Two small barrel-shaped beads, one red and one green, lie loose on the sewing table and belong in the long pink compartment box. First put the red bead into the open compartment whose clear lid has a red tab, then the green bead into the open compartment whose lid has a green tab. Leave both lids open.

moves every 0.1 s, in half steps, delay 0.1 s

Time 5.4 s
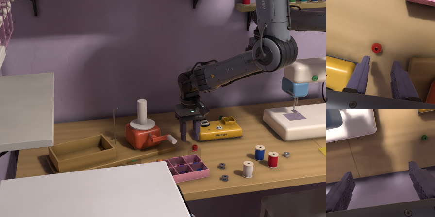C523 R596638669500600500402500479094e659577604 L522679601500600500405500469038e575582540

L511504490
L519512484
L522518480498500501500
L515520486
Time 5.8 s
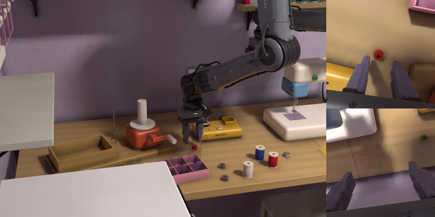C523 R596638669500600500402500479094e659577604 L526682598500600500405500469038e576582538

L507522492
L501520497
L500514500
hold
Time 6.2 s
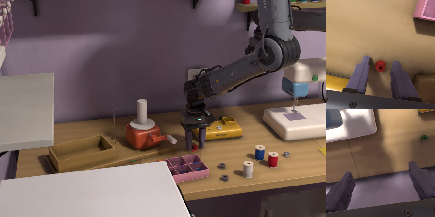C523 R596638669500600500402500479094e659577604 L527686597500600500405500469038e575582538

hold
L500500500
hold
L500500500500500500473
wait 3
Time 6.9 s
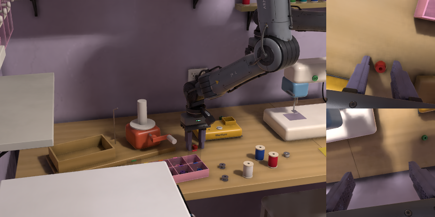C523 R596638669500600500402500479094e659577604 L527686597500600500405500469033e575582538

hold
hold
hold
Le485500487
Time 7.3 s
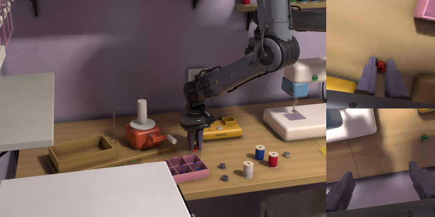C523 R596638669500600500402500479094e659577604 L527686597500600500405500469019e575582538

Le467500474
Le456498468
L500500500e453498472
Le450496475
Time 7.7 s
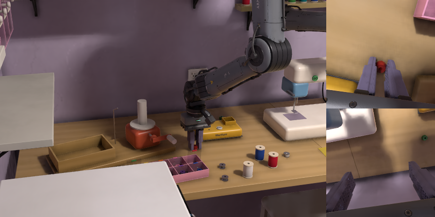C523 R596638669500600500402500479094e659577604 L527686597499600499405499469019e566582532

Le447494479
Le446494482
L500494500e461494484
L499480498e487494486
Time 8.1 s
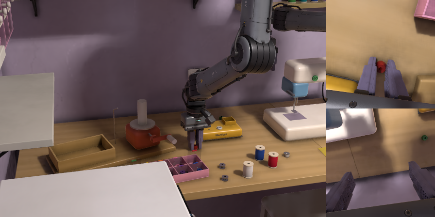C523 R596638669500600500402500479094e659577604 L527685597499600500405499469019e555580528

L502458499
L502432499
L497414486
L492408466
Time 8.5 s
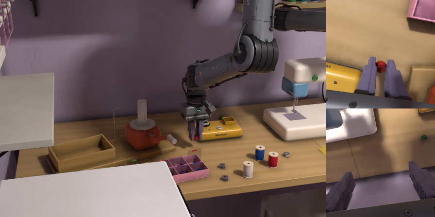C523 R596638669500600500402500479094e659577604 L527671596500600500405500469019e561579523

L485426438500500500500
L482456413
L480482401
L479496403
